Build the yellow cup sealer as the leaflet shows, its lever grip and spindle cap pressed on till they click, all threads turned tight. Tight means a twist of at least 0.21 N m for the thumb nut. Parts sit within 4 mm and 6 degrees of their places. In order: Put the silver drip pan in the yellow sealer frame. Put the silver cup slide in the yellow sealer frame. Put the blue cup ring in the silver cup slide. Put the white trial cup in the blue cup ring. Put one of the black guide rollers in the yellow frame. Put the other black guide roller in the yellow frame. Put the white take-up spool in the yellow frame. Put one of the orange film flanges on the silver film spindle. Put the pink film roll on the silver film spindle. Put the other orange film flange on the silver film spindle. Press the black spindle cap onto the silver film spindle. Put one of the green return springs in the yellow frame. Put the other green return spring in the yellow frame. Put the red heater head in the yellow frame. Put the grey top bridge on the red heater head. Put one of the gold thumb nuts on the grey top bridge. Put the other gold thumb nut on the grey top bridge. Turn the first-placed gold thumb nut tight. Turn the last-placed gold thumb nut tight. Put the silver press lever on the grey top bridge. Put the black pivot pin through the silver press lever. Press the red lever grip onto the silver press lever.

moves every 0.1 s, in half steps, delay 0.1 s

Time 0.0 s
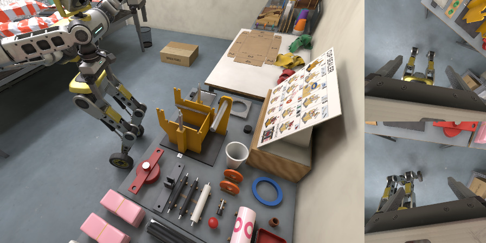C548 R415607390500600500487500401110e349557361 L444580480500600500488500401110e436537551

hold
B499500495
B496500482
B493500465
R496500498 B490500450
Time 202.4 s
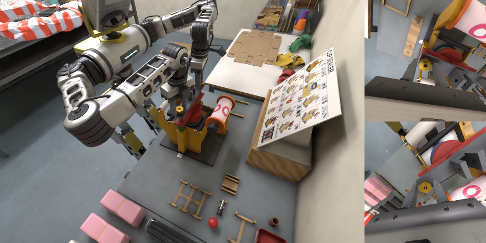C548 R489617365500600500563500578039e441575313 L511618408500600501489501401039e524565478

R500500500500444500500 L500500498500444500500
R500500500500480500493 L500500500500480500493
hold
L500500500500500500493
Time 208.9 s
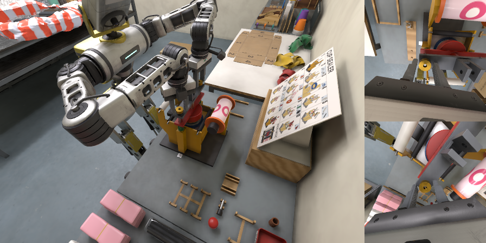C548 R489617366500600500583500556039e441575313 L511618408500600500460500409039e523562479

R500500500500408500500 L500500498500408500500
R500498500500444500500 L500500500500444500500
R500500500500480500493 L500500500500480500493
hold
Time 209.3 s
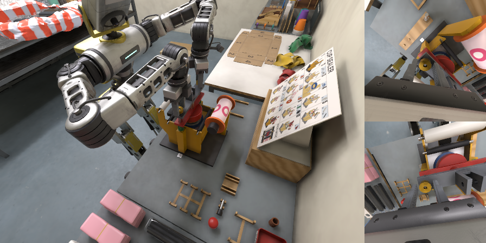C548 R489617366500600500542500591038e441576313 L511618408500600501514501401039e523561479

R500500500500500500493 L500500500
L500500500500500500493
R500500500500500500493
L500500500500500500493
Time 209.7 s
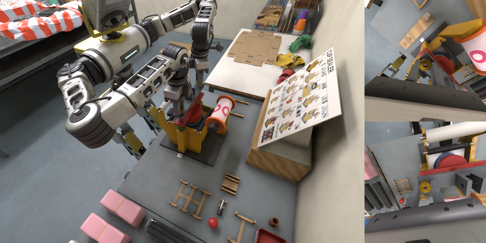C548 R489617366500600500541500591027e441576313 L511618408500600501514501401027e523561479

hold
R500500500500500500504
R500500500500508500500 L500500500500508500504
R500500500500544500500 L500500500500544500500
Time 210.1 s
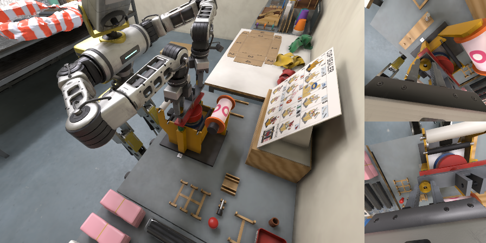C548 R489617366500600500543500590027e441576313 L511618408500600501512501401027e523561479

R500500500500586500500 L500500500500584500500
R500500500500610500500e496484500 L500500500500608500500
R500500500500616500500 L500500500500618500500
R500500500498620500500 L500500500500620500500e504514500
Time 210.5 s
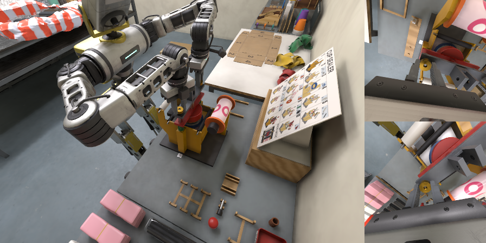C548 R489618366500600500592500539027e440573313 L511618408500600500443501418027e524565479

R500500500498620500500 L500500500500620500500
R500500500500620500500e498486502 L500500500500620500500
R500500498500620500500 L498500498500622500500
R500500498500620500500 L498500498500622500500
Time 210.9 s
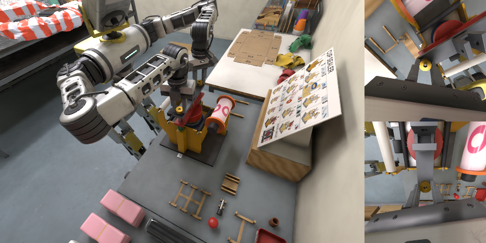C548 R489618366500600500589500454027e440571314 L511618408500600500400500492027e525568479

R500500498500622500500e496482502 L498500498500620502500e502512498
R500500498498622500500 L498500500500620502500
R500500498500620500500 L498500500500620500500
R500500498500620500500e494480502 L498500500500620500500
